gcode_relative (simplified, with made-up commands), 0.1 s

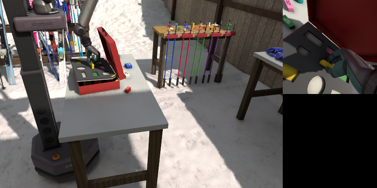R 276 -70 911, -28 -3 -96, 96 0 -28, 10, tips 15 35 124, 24 60 125, 6 60 125, -10 42 56, -22 42 51. Base. Camera 83 -1382 1471, 34 78 -52, 92 -38 3

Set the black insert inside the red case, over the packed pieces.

G91 G1 X0.0 Y0.0 Z0.0 A0.0 B0.0 C0.0 S0.0
